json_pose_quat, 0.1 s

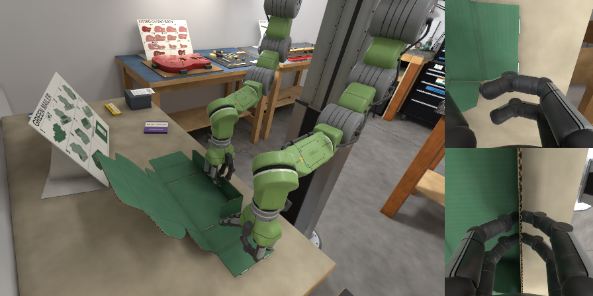R 450 -5 48, -5 0 -100, -100 1 5, 0, tips 18 -4 145, 18 8 145, -18 8 145, -18 -4 145. L 557 279 76, -1 0 -100, 1 100 0, 63, tips 18 -25 95, 18 -104 128, -18 -104 128, -18 -22 98. Base. Camera 869 490 611, -54 -63 -56, -80 59 9
{"right": {"position": [0.450, -0.005, 0.048], "rotation": [0.016, 0.702, -0.712, -0.017], "gripper": 0.000, "thumb": [0.018, -0.004, 0.145], "index": [0.018, 0.008, 0.145], "middle": [-0.018, 0.008, 0.145], "ring": [-0.018, -0.004, 0.145]}, "left": {"position": [0.557, 0.279, 0.076], "rotation": [0.004, -0.005, -1.000, 0.002], "gripper": 0.063, "thumb": [0.018, -0.025, 0.095], "index": [0.018, -0.104, 0.128], "middle": [-0.018, -0.104, 0.128], "ring": [-0.018, -0.022, 0.098]}, "base": [0.000, 0.000, 0.000]}

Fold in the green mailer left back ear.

{"right": {"position": [0.448, -0.005, 0.042], "rotation": [0.018, 0.703, -0.710, -0.019], "thumb": [0.018, 0.023, 0.126], "index": [0.018, -0.035, 0.112], "middle": [-0.018, -0.034, 0.113], "ring": [-0.018, 0.037, 0.113]}, "left": {"position": [0.594, 0.314, 0.064], "rotation": [-0.001, -0.008, -1.000, 0.000], "index": [0.018, -0.103, 0.129], "ring": [-0.018, -0.022, 0.097]}}
